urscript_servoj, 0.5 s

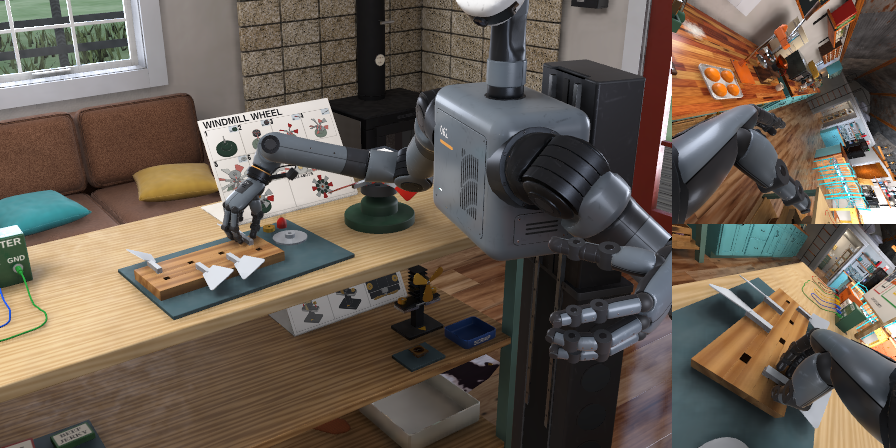R joints -10 47 26 94 72 -74 -41, 446 -562 51, 0 1 -100, 92 39 0, 23, tips 16 27 124, 25 66 125, 6 67 124, -13 40 66. L joints -44 17 83 124 -70 65 -117, 235 530 408, 89 -45 -1, -42 -84 34, 96, tips 17 13 122, 29 -106 124, 6 -107 125, -18 -107 121. Torso joints 679. Base. Camera 623 1163 772, -21 -90 -38, -97 24 -3
servoj([-0.1682, 0.8204, 0.4487, 1.6450, 1.2515, -1.2946, -0.7075]) # right
rq_move(195) # right
set_thumb([0.016, 0.027, 0.124]) # right
set_index([0.025, 0.066, 0.125]) # right
set_middle([0.006, 0.067, 0.124]) # right
set_ring([-0.013, 0.040, 0.066]) # right
servoj([-0.7631, 0.2948, 1.4412, 2.1668, -1.2291, 1.1260, -2.0404]) # left
rq_move(0) # left
set_thumb([0.017, 0.013, 0.122]) # left
set_index([0.029, -0.106, 0.124]) # left
set_middle([0.006, -0.107, 0.125]) # left
set_ring([-0.018, -0.107, 0.121]) # left
set_torso([0.679])
set_base([0.000, 0.000, 0.0000])

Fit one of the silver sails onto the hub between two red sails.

servoj([-0.1667, 0.8195, 0.4470, 1.6415, 1.2515, -1.2931, -0.7093]) # right
rq_move(255) # right
set_thumb([0.017, 0.037, 0.124]) # right
set_index([0.024, 0.058, 0.125]) # right
set_middle([0.006, 0.058, 0.125]) # right
servoj([-0.7633, 0.2959, 1.4405, 2.1682, -1.2306, 1.1247, -2.0382]) # left
set_base([0.000, 0.000, 0.0002])
